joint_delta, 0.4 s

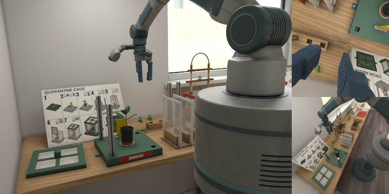R joints -31 54 68 0 61 6, 612 346 299, -6 -3 -100, -42 91 0, 33. Torso joints 344. Base. Camera -646 294 477, 98 3 -21, 2 -100 -3

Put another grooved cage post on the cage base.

R587532446497504417500 B500500500
